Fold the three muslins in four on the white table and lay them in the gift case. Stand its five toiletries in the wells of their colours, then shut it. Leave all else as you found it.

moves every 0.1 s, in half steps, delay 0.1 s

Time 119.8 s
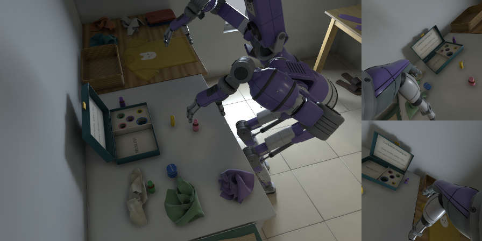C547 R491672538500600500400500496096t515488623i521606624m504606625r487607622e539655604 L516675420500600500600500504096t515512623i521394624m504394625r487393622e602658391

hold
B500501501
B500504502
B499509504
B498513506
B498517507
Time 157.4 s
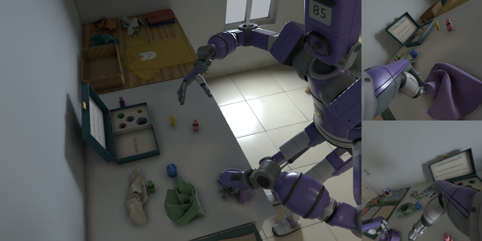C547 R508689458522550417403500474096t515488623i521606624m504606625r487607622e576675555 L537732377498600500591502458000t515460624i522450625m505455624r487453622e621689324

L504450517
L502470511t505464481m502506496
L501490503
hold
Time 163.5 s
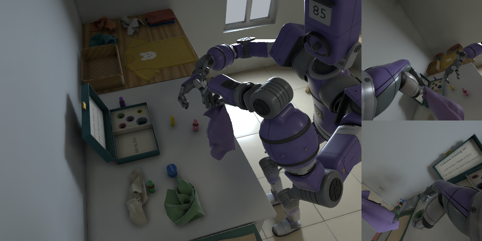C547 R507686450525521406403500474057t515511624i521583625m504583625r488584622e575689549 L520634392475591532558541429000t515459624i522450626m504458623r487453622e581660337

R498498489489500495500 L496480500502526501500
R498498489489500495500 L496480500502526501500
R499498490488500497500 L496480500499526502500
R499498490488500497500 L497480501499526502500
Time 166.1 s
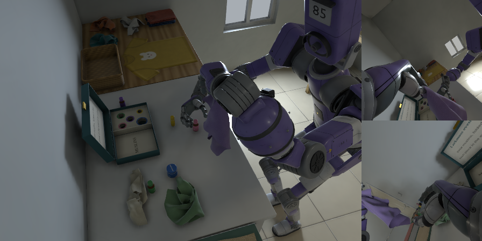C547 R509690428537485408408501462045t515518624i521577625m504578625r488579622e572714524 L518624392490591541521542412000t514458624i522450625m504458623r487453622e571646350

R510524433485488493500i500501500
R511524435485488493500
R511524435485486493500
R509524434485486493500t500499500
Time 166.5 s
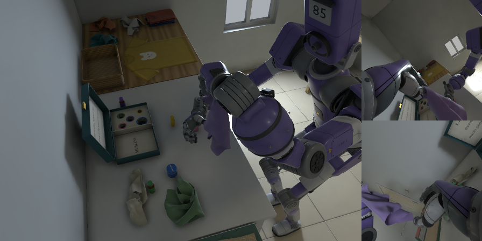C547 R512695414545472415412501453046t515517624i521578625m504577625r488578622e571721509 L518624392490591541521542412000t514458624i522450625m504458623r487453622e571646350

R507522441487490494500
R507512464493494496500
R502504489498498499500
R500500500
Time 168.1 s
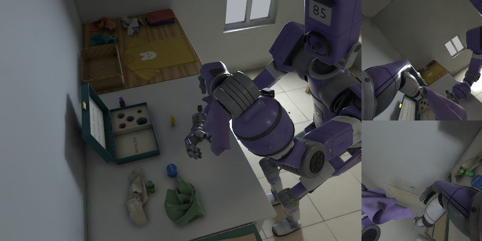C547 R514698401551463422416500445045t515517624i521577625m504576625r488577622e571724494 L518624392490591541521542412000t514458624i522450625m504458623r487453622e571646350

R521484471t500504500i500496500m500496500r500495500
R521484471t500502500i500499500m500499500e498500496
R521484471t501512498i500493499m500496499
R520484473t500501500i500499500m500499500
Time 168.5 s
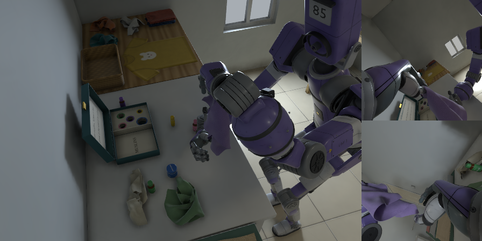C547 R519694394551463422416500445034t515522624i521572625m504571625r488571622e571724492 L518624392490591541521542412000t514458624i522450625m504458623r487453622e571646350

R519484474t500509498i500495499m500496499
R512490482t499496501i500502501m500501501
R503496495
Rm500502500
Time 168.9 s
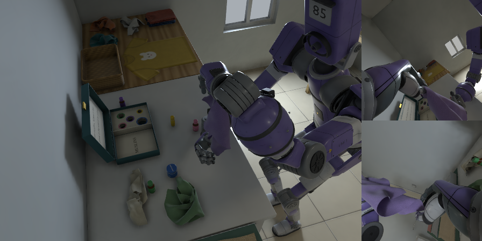C547 R523691389551463422416500445024t515529623i521568625m504568625r488570622e571724491 L518624392490591541521542412000t514458624i522450625m504458623r487453622e571646350

hold
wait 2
Rt500506500i500494500m500496500r500495500
hold
Rt500505500i500493500m500496501r500495500
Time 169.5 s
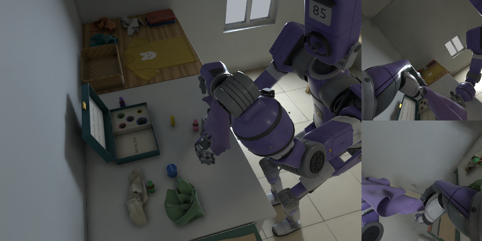C547 R523691389551463422416500445029t515526624i521569626m504569625r488569622e571724491 L518624392490591541521542412000t514458624i522450625m504458623r487453622e571646350

Rt500504500i500494500m500496501r500495500
Rt500504500i500494500m500495500r500495500
Rt500504500i500493500m500494500r500495500
Rt500505500i500493500m500494500r500495500
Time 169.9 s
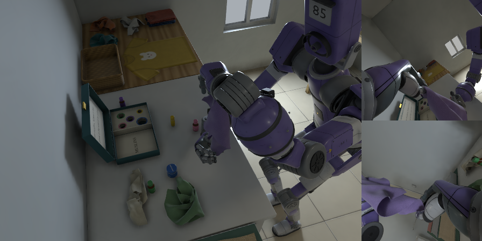C547 R523691389551463422416500445015t515532624i521560626m504563626r488562622e571724491 L518624392490591541521542412000t514458624i522450625m504458623r487453622e571646350

Rt500505500i500493500m500494500r500495500
Rt500505500i500494499m500494499r500494500
Rt500505500i500494499m500494500r500494500
Rt500505500i500495499m500495500r500494500
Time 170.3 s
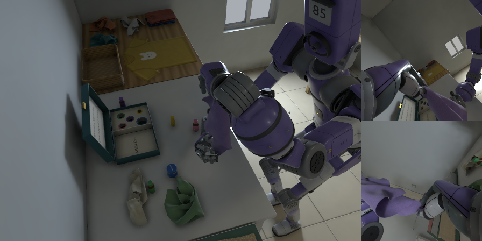C547 R523691389551463422416500445001t515538625i521552626m504555626r488555622e571724491 L518624392490591541521542412000t514458624i522450625m504458623r487453622e571646350

Rt500507500m500495500r500494500
Rt500508499m500494499
Rt501511496i499493497m500497498
Rt503526489i498485494m501493496
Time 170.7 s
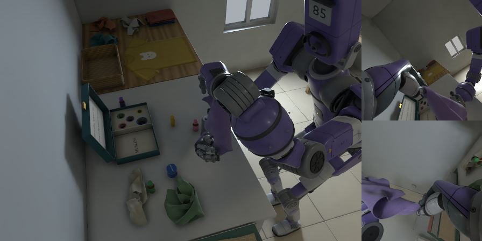C547 R523691389551463422416500445000t514538626i521551626m504550626r488548622e571724491 L518624392490591541521542412000t514458624i522450625m504458623r487453622e571646350

Rt505538481i497478490m501490494
Rt506541478i497477488m501489493
Rm500489494
Ri497479489
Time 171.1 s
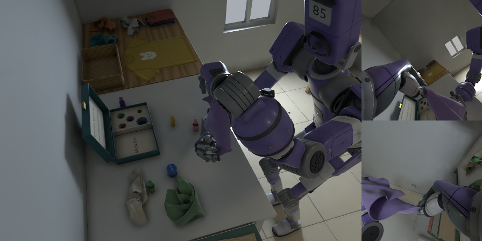C547 R523691389551463422416500445000t513541625i521547625m503549625r488547622e571724491 L518624392490591541521542412000t514458624i522450625m504458623r487453622e571646350

hold
hold
hold
Rt508538480
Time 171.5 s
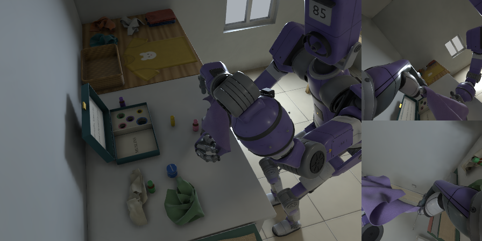C547 R523691389551463422416500445000t512542625i521548625m502549625r488547622e571724491 L518624392490591541521542412000t514458624i522450625m504458623r487453622e571646350

hold
hold
hold
hold
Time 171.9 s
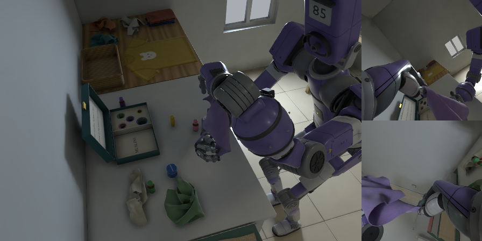C547 R523691389551463422416500445000t512542625i521548625m502549625r488547622e571724491 L518624392490591541521542412000t514458624i522450625m504458623r487453622e571646350

hold
hold
hold
hold
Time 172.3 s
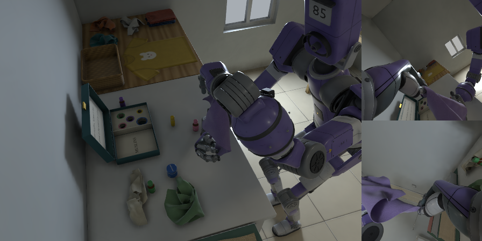C547 R523691389551463422416500445000t512542625i521548625m502549625r488547622e571724491 L518624392490591541521542412000t514458624i522450625m504458623r487453622e571646350

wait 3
R492488528509502508500 L503504488500492496500
R482476553519504515500 L507510474504482491500
R480470564524504518500 L508514469505478489500
R483470560523502520500 L507514471503480488500e525518469
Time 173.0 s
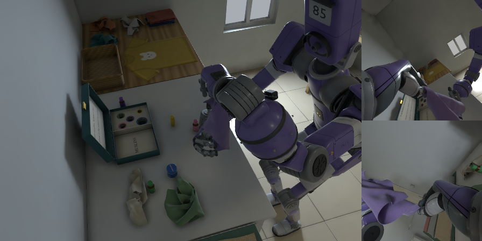C547 R521689395551471419415499447000t512542625i521548625m502549625r488547622e568721499 L519625390491590542528543414000t514458624i522450625m504458623r487453622e573648347

R482470557523502520500 L507514471502480489500
R480468556523504520500e465438573 L507516471502480489500
R484468551523504520500e469436566 L506516476505480489500t505465481
R485466545524502518500 L507516478505480489500
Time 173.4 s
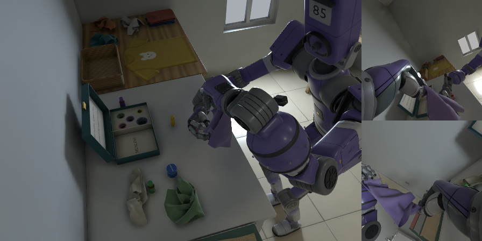C547 R517683407552494415414496449000t512543624i521548625m502549625r488547622e560709516 L521628383492590542544541420000t515458624i522450626m504458623r487453622e578652341

R488466537524502518500 L506518480502478489500
R489466531523504520500 L505520482503478488500
R493464522523504520500 L503518485505480489500
R496464514523504520500 L503520488507482490500
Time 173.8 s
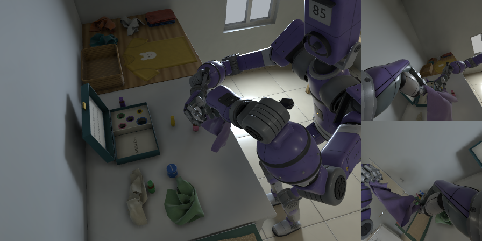C547 R514677416548517414414493450000t512544624i521549625m502549625r488547622e555696526 L522632379493590543560539430000t515458624i522450626m504458623r487453622e582656336

R495462511523504520500 L502522489509484487500
R497464508520506520500 L502522489511486486500
R498464506520506520500 L501524491513486487500
R498462506522506521500 L503524492513486487500
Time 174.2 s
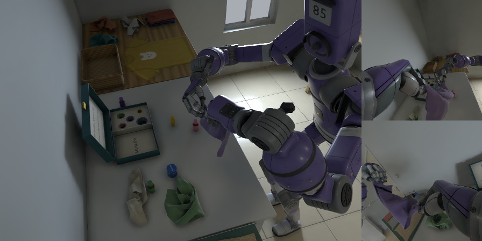C547 R513670419541537417413488452000t512544624i521549625m502549625r488547622e551685530 L522636377495587548572537441000t515457624i522450626m504458623r487453622e586661333

R498460503522506521500 L503524492511486486500
R497460505522508521500 L503526492511486486500
R500460504522508521500 L503528492512486489500
R500458504522508521500 L504530493512486489500
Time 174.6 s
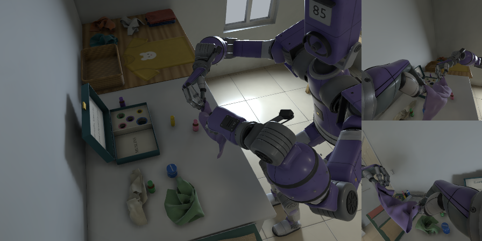C547 R512662420529556423413482454000t512544624i521549625m502549625r488547622e547675529 L523642375498583556581534453000t515457624i522450626m504457623r487453622e591666330

R499458502520506520500 L504530493513484487500
R500458500519506522500 L504530493513484487500
R500458500522506521500 L503532495511486486500
R502456501522506521500 L503532495511486486500
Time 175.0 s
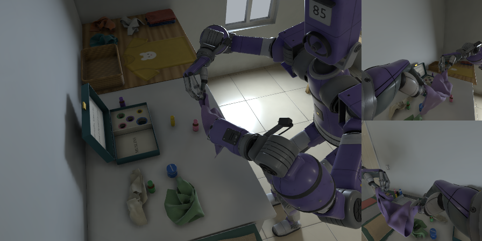C547 R511653421515571431414475455000t512544624i521549625m502549625r488547622e543666527 L524648374499577564589530466000t515457624i522450626m504457623r487453622e597672327

R500456500522508521500 L503534495513486487500
R500456500520508520500e488444478 L505534496513486487500
R501456498520506520500 L506534499513486487500
R501454498522506521500 L504536498511486486500e535514490
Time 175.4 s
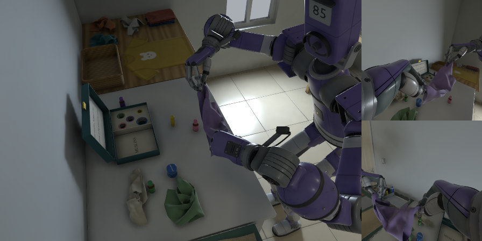C547 R511644422500583444416469455000t512545624i521549625m502549625r488547622e540656522 L525655373499571570595523478000t515457624i522450626m504457623r487453622e603677326

R502456497522506521500 L504536498510486488500
R502456497520506520500 L504536498510486488500
R501474498511504512500 L503520499507492493500
hold
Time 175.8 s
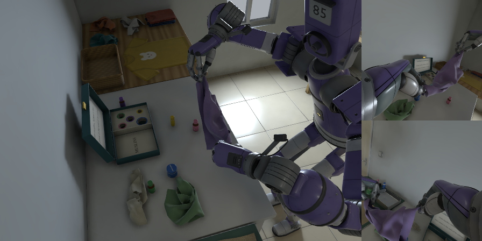C547 R510635422484589458420463453000t512545624i521549625m502549625r488547622e538645516 L526663373498565576598515490000t514457624i522450626m504457623r487453622e610680324

L499500502
hold
hold
R500500500
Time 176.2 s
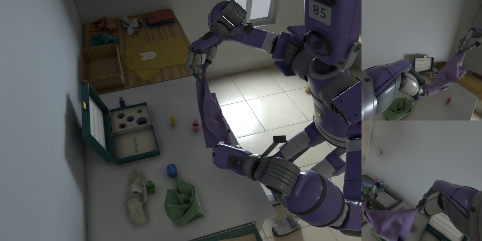C547 R510634422482589459420462453000t512545624i521549625m502549625r488547622e538644515 L526664373498564577599514491000t514457624i522450626m504457623r487453622e611681324

hold
hold
hold
hold
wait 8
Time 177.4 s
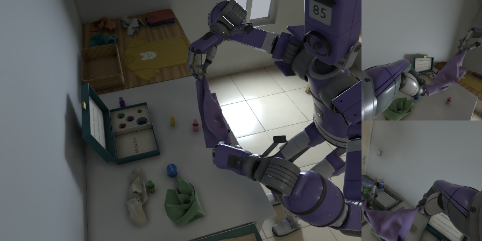C547 R510634422482589459420462453000t512545624i521549625m502549625r488547622e538644515 L526664373498564577599514491000t514457624i522450626m504457623r487453622e611681324

hold
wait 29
Lt505467482
Lt503480490i497512494m500497499r499492501
Lt501504499i499491501m500479503r499479502
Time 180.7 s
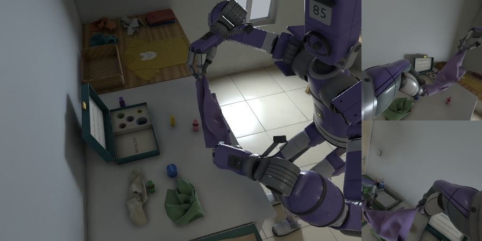C547 R510634422482589459420462453000t512545624i521549625m502549625r488547622e538644515 L526664373498564577599514491000t514457624i522449626m504457623r487453622e611681324

Lt501525501i500475500m499470503r498470501
Lt501528502i501476499m499473503r500479499
Lt500523501i500482499m501485500r502490498
Lt500509499i500494499m501492499r502497499
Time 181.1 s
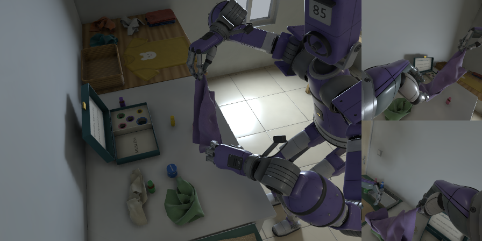C547 R510634422482589459420462453000t512545624i521549625m502549625r488547622e538644515 L526664373498564577599514491038t515480625i521425626m503428626r486424623e611681324

Lt500502500m501496500
hold
hold
hold
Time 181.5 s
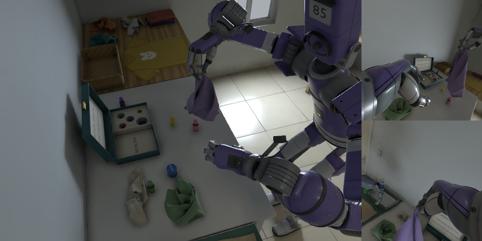C547 R510634422482589459420462453000t512545624i521549625m502549625r488547622e538644515 L526664373498564577599514491047t515484625i521422625m504422625r488422622e611681324

hold
hold
hold
hold
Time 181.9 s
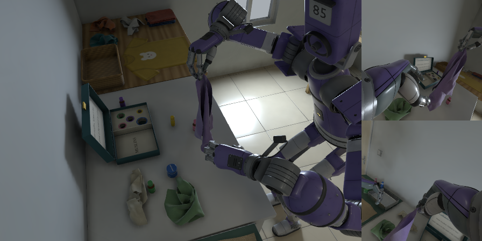C547 R510634422482589459420462453000t512545624i521549625m502549625r488547622e538644515 L526664373498564577599514491047t515484625i521422625m504422625r488422622e611681324

L509506479509496497500
L518512461519490493500
L517516463522488492500
L511518476522490492500
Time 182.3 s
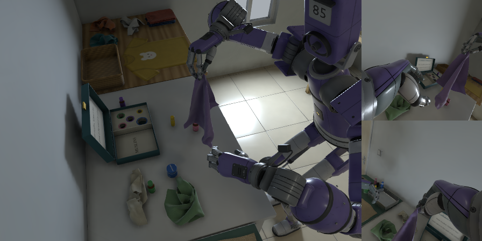C547 R510634422482589459420462453000t512545624i521549625m502549625r488547622e538644515 L528665368496557582599511497047t515484625i521422625m504422625r488422622e615682323

L505524489522490495500
L502528497524490499500
L502532501527488499500
L501534503527488499500
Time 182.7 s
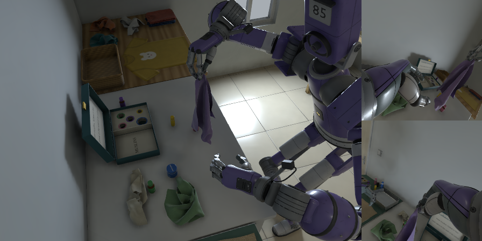C547 R510634422482589459420462453000t512545624i521549625m502549625r488547622e538644515 L529670366490541591599508507047t515484625i521422625m504422625r488422622e623687323

L498540506527490499500
L496544509526490500500
L494548513526488500500
L494552517527488499500
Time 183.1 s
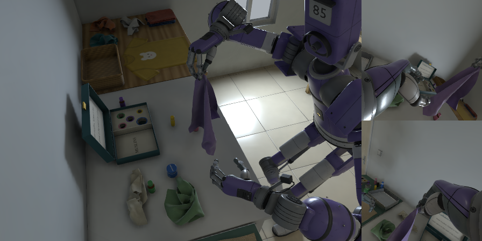C547 R510634422482589459420462453000t512545624i521549625m502549625r488547622e538644515 L528678368482522596598505517047t515484625i521422625m504422625r488422622e630695327

L492554523525488497500
L491552525524490499500
L494534517514494500500e509528523
Le504506505
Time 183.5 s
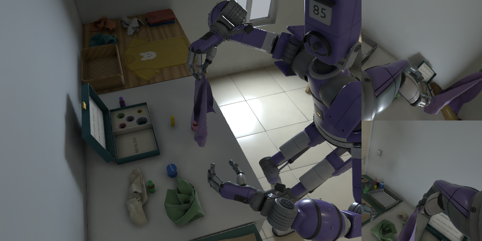C547 R510634422482589459420462453000t512545624i521549625m502549625r488547622e538644515 L526689373475504597597500525047t515484625i521422625m504422625r488422622e634707334

hold
hold
L500500500500500500500
hold
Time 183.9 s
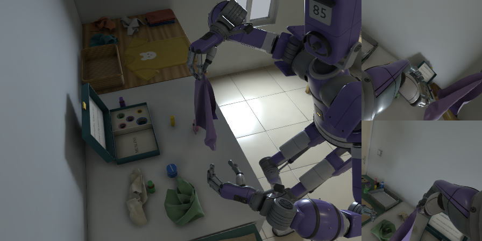C547 R510634422482589459420462453000t512545624i521549625m502549625r488547622e538644515 L526689373474504596597500526047t515484625i521422625m504422625r488422622e634708335

hold
hold
hold
hold
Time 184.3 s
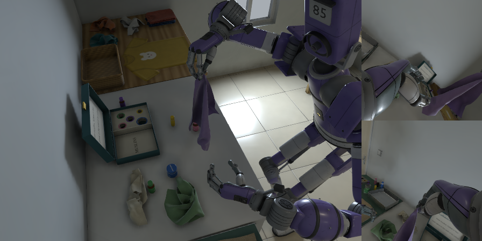C547 R510634422482589459420462453000t512545624i521549625m502549625r488547622e538644515 L526689373474504596597500526047t515484625i521422625m504422625r488422622e634708335

hold
hold
hold
hold
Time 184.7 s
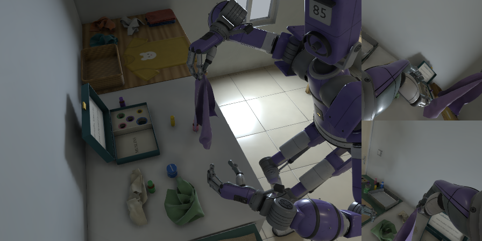C547 R510634422482589459420462453000t512545624i521549625m502549625r488547622e538644515 L526689373474504596597500526047t515484625i521422625m504422625r488422622e634708335

hold
hold
hold
hold
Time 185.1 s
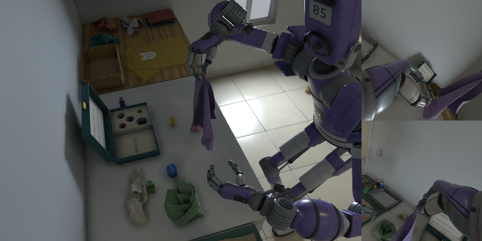C547 R510634422482589459420462453000t512545624i521549625m502549625r488547622e538644515 L526689373474504596597500526047t515484625i521422625m504422625r488422622e634708335

hold
hold
hold
hold
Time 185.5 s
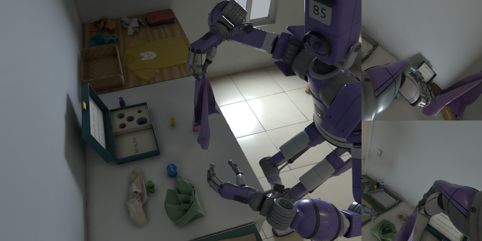C547 R510634422482589459420462453000t512545624i521549625m502549625r488547622e538644515 L526689373474504596597500526047t515484625i521422625m504422625r488422622e634708335

hold
hold
hold
hold
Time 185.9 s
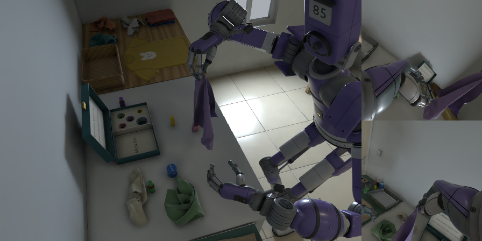C547 R510634422482589459420462453000t512545624i521549625m502549625r488547622e538644515 L526689373474504596597500526047t515484625i521422625m504422625r488422622e634708335

hold
hold
hold
hold
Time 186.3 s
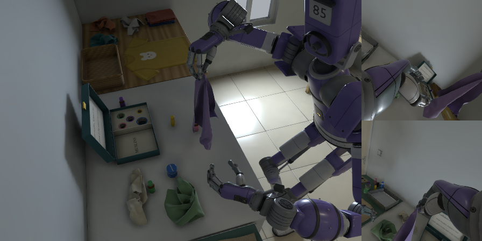C547 R510634422482589459420462453000t512545624i521549625m502549625r488547622e538644515 L526689373474504596597500526047t515484625i521422625m504422625r488422622e634708335

hold
hold
hold
hold
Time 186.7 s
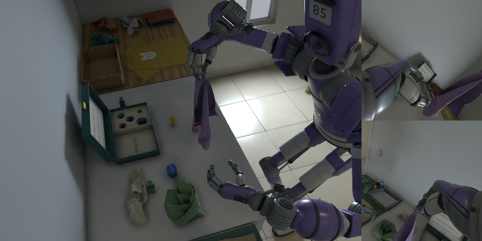C547 R510634422482589459420462453000t512545624i521549625m502549625r488547622e538644515 L526689373474504596597500526047t515484625i521422625m504422625r488422622e634708335

hold
hold
hold
hold
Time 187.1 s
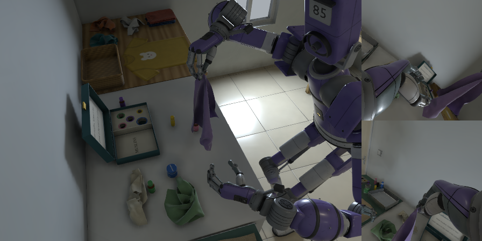C547 R510634422482589459420462453000t512545624i521549625m502549625r488547622e538644515 L526689373474504596597500526047t515484625i521422625m504422625r488422622e634708335

hold
hold
hold
hold
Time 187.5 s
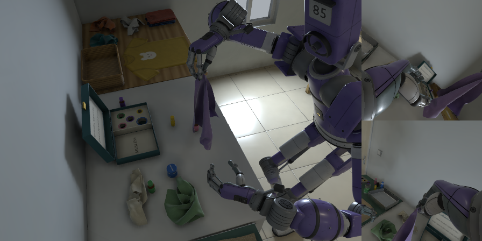C547 R510634422482589459420462453000t512545624i521549625m502549625r488547622e538644515 L526689373474504596597500526047t515484625i521422625m504422625r488422622e634708335

hold
hold
hold
hold
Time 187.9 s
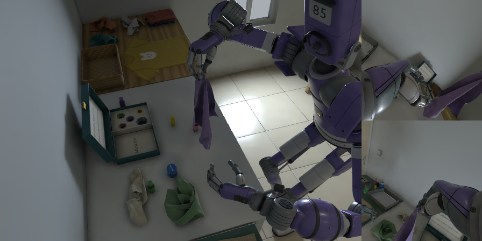C547 R510634422482589459420462453000t512545624i521549625m502549625r488547622e538644515 L526689373474504596597500526047t515484625i521422625m504422625r488422622e634708335

hold
hold
hold
hold
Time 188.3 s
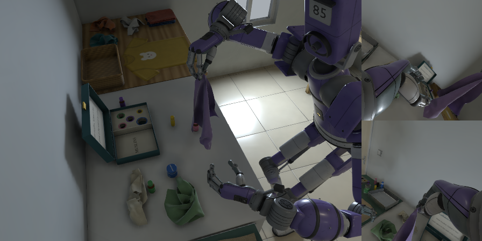C547 R510634422482589459420462453000t512545624i521549625m502549625r488547622e538644515 L526689373474504596597500526047t515484625i521422625m504422625r488422622e634708335

hold
hold
hold
hold
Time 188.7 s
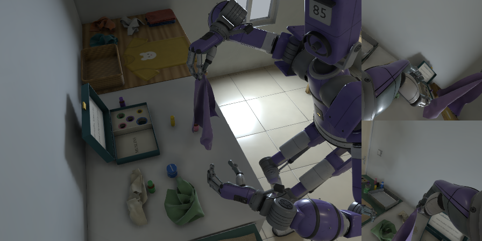C547 R510634422482589459420462453000t512545624i521549625m502549625r488547622e538644515 L526689373474504596597500526047t515484625i521422625m504422625r488422622e634708335

hold
hold
hold
hold
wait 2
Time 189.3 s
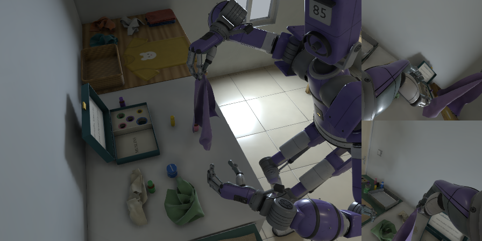C547 R510634422482589459420462453000t512545624i521549625m502549625r488547622e538644515 L526689373474504596597500526047t515484625i521422625m504422625r488422622e634708335

hold
hold
hold
hold
R494500498500506500500 L495494511497500498500
